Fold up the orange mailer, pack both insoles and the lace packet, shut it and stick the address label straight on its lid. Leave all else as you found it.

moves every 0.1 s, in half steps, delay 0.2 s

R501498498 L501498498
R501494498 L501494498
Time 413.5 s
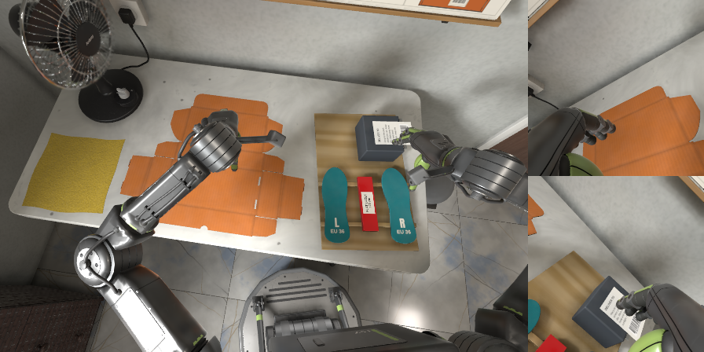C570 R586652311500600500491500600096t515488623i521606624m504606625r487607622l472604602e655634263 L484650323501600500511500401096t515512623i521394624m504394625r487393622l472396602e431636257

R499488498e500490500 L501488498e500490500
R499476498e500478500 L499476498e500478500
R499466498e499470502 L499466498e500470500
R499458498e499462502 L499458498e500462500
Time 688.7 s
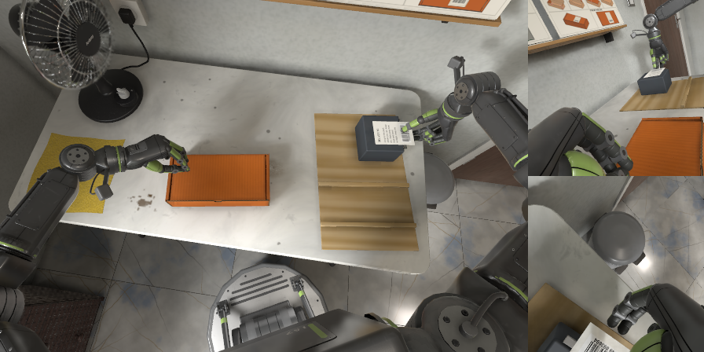C570 R611682346442582501582558499043t515518624i524576625m506576625r490540566l478539560e624609271 L450667317553584495430541441000t516457622i524449625m505451624r490459561l478460555e391622236

R484496498 L496500514m501500500
hold
hold
L499498498
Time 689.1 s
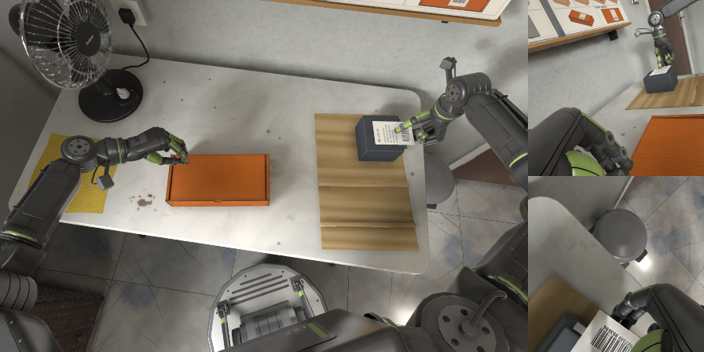C570 R608682346443582501582557499043t515518624i524576625m506576625r490540566l478539560e624609271 L450668321553585496431541441000t516457622i524449625m506451624r490459561l478460555e394623238

Rt500506500i500496500m500495500 Lm499500500
R498494499
R498490499t500506500i500496500m500495500 Lt500501500
R499490498t500505500i500496500m500495500
R499490496t500504500i500496500m500495500
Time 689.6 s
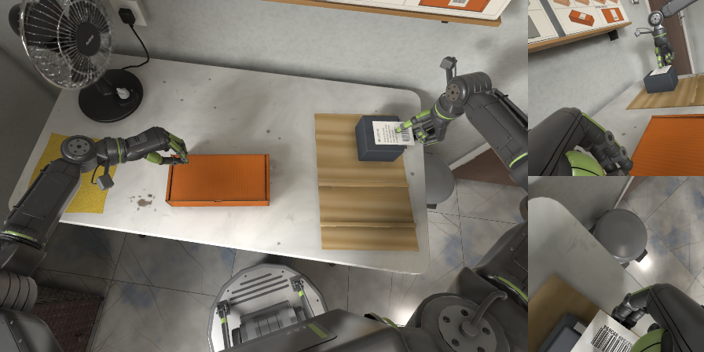C570 R608681347442582501582558499034t515523624i524572625m506572625r490540566l478539560e624609271 L449668321553585496431541441000t516457622i524449625m505451624r490459561l478460555e394623238

R501488498t500504500i500496500m500495500
R501488498t500504500i500496500m500495500
R501488498t500505500i500496500m500495500
R501488498t500505500i500496500m500495500 Lt500499500
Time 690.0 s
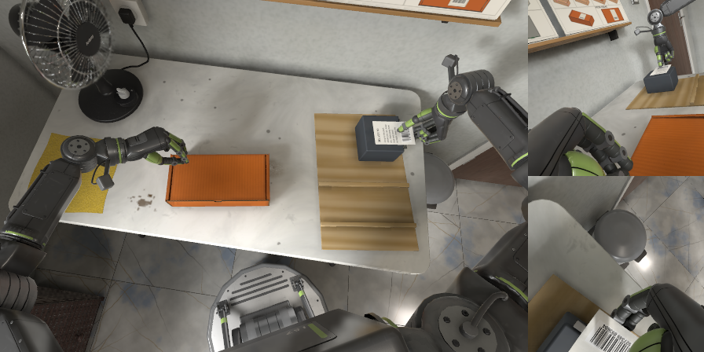C570 R608679347442582501582558499024t515528625i524567625m506566625r490540566l478539560e624609271 L449668321553585496431541441000t516458622i524450625m505451624r490459561l478460555e394623238

R502490499t500504500i500496500m500495500
R501490496501500498500t500505500i500496500m500495500 Lm501500500
R501490496500500492500t500505500i500496500m500495500
R501490498499500487500t500505500i500496500m500495500
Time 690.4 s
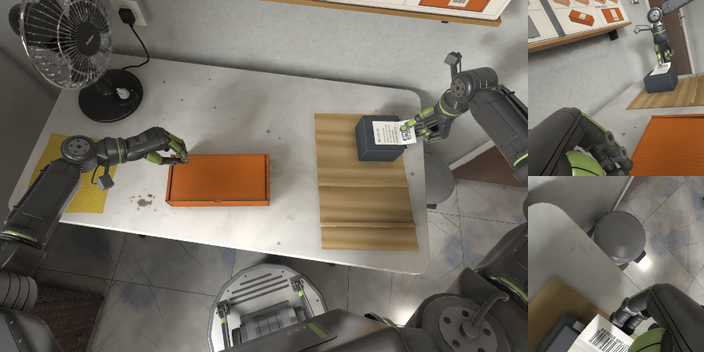C570 R608678347443582501582557499013t515533625i524562625m506560625r490540566l478539560e624608271 L449668321553585496431541441000t516458622i524450625m505451624r490459561l478460555e394623238

R499490498500500485500t500505500i500496500m500495500
R499490498500500485500t500505500i500495500m500495500
R499492498501500490500t500505500i500495500m500495500
Rt500504500i500495500
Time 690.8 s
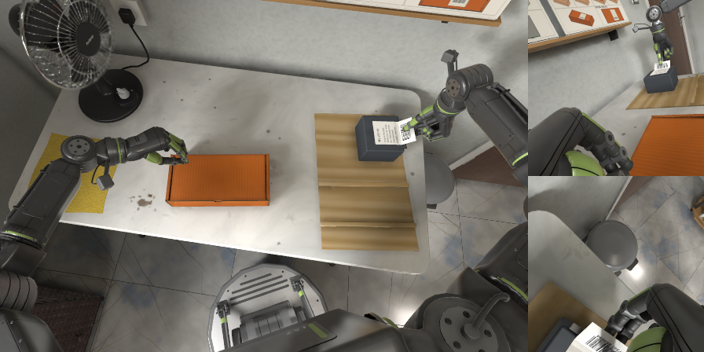C570 R609676347452588501588548498002t515539625i524558625m506554626r490540566l478539560e624608271 L449668321553585496431541441000t516458623i524450625m506451624r490459561l478460555e394623238

Rt500501499i500495500
Rt500505498i500499499m500497498
Rt500509497i499499499m499495497r500500498l501500498 Lt500500499
Rt501510497r500500497
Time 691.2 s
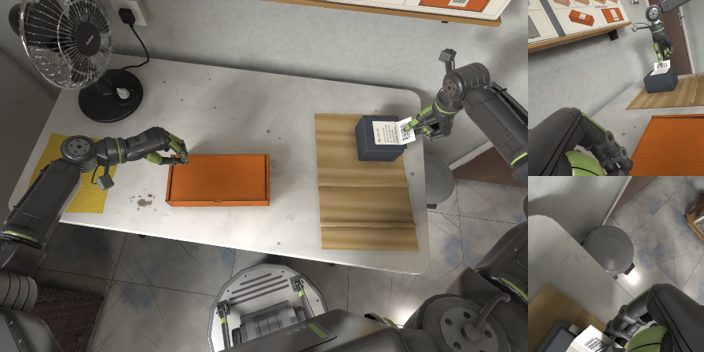C570 R609676347453588501588547499000t515539625i524552626m507552626r490540566l478539560e624608272 L449668321553585496431541441000t516458623i524450625m506451624r490459561l478460555e394623238

Rl501500497
Ri500498499r500500497
Rr500500497l500500498
Rl500500498 Lt500500501
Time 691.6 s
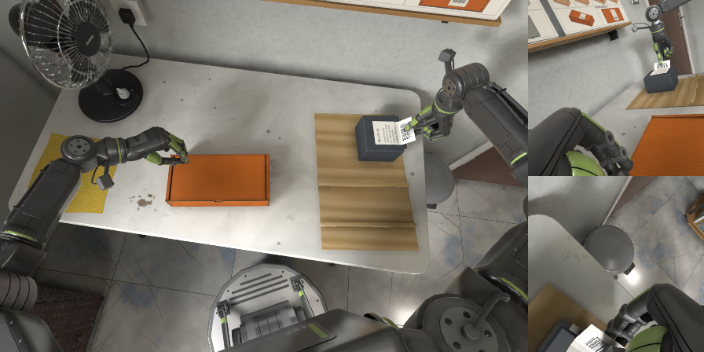C570 R609676347453588501588547499000t515541625i523553625m506553626r490540563l479539557e624608272 L449668321553585496431541441000t516458622i524450625m506451624r490459561l478460555e394623238

R499494498t500508498r500500497l500500498
R497482497499502502500l500501498
R495468497501500504500 Lt500499500
R492458498500500506500r500501498l500501498
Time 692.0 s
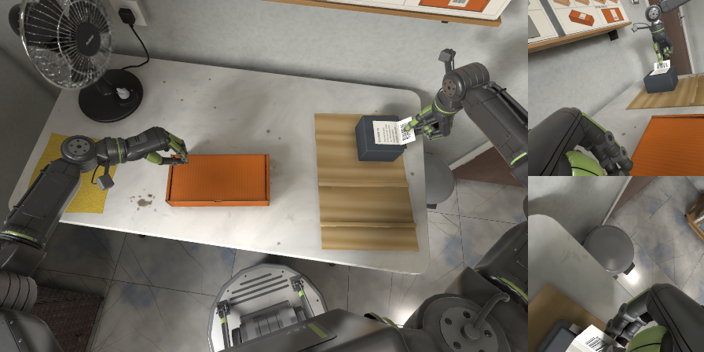C570 R609675347453588501588547498000t515541625i524553625m506553626r490540560l479540554e624607271 L449668321553585496431541441000t516458623i524450625m506451624r490459561l478460555e394623238

R490452497500500506500
R486444498500500506500
R482438499500500508500t500507497r500501499l500501499
R480434499500500508500
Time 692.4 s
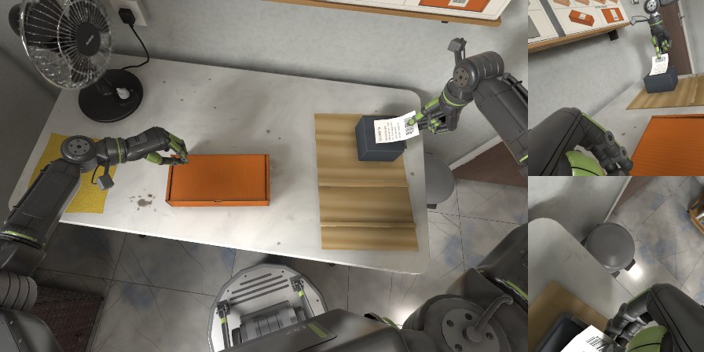C570 R607665346449586501586551498000t515541625i524554625m506552626r490541558l478541552e625605271 L449668321553585496431541441000t516458623i524450625m506451624r490459561l478460555e394623238

R480438497500496508500
R478452496500488506500
R472470497501480504500
R464484497501470502500e495490511
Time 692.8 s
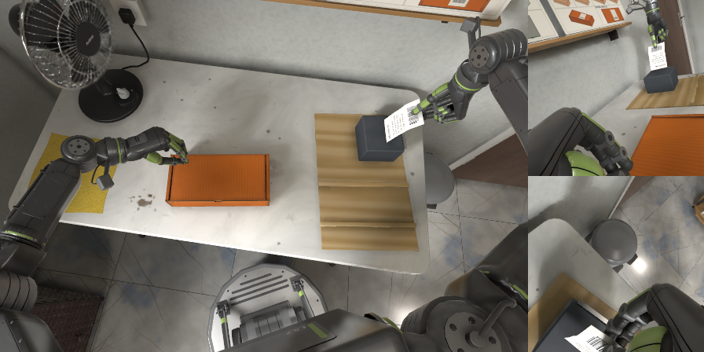C570 R602653346444583499583556501000t515541624i524554625m506552625r490542557l478541552e625603271 L449668321553585496431541441000t516458623i524450625m506451624r490459561l478460555e394623238

R462492496500464500500e491496512
R462494494500462500500e490502514
R460498494500462500500
R462498494502464501500
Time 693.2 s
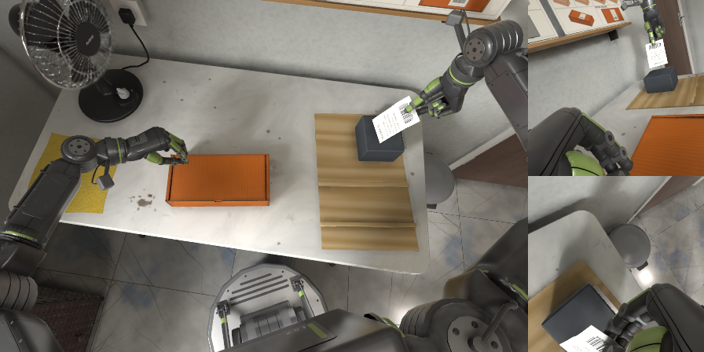C570 R594651345445582484579557522000t515541624i524554625m506552625r490542557l478541552e623602273 L449668321553585496431541441000t516458623i524450625m506451624r490459561l478460555e394623238

R460496494502462501500
R460496494500462500500
R462496494500464500500
R460496494500464500500 Li499502499
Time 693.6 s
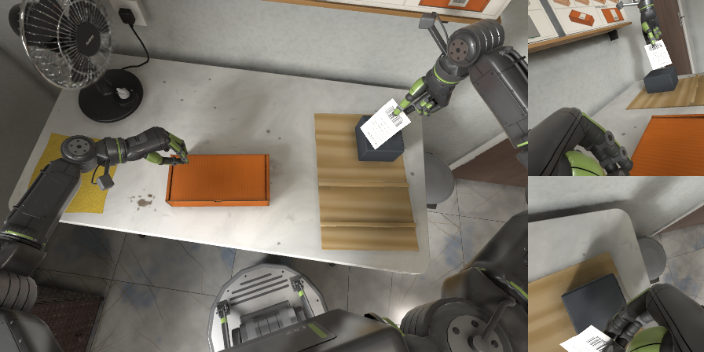C570 R586651344451582469569558543000t515541624i524554625m506552625r490542557l478541552e621603276 L449668321553585496431541441000t516458623i524450625m506451624r490459561l478460555e394623238

R460496494500462500500
R461496492502462501500
R461496490502464501500 Li499502500
R459498489500464500500
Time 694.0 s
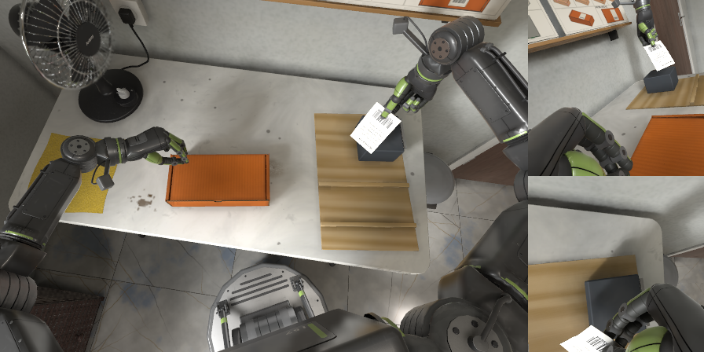C570 R578650342462582457554558561000t515541624i524554625m506552625r490542557l478541552e618604279 L449668321553585496431541441000t516458623i524450625m506451624r490459561l478460555e394623238

R459498489501462498500
R459498489501462498500
R459496489500462500500e483494518
R461496490502462501500
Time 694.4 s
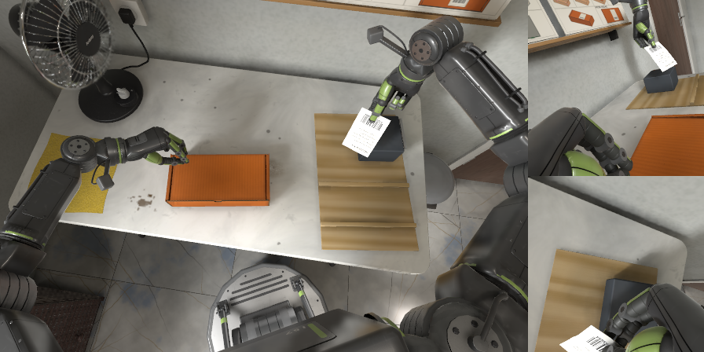C570 R570651340476582448535557574000t515541624i524554625m506552625r490542557l478541552e615605283 L449668321553585496431541441000t516458623i524450626m506451624r490459561l478460555e394623238

R460496487502464501500
R460498487500464500500
R460500487500462500500
R462500488500462500500
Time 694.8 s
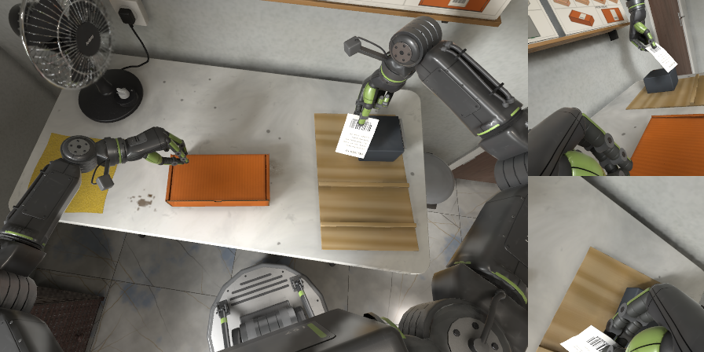C570 R562650338492582443512557581000t515541624i524554625m506552625r490542557l478541552e611604286 L449668321553585496431541441000t516458623i524450626m506451624r490459561l478460555e393623238

R462498488500464500500
R462498486500464500500
R462498486502462501500
R464498486502462501500
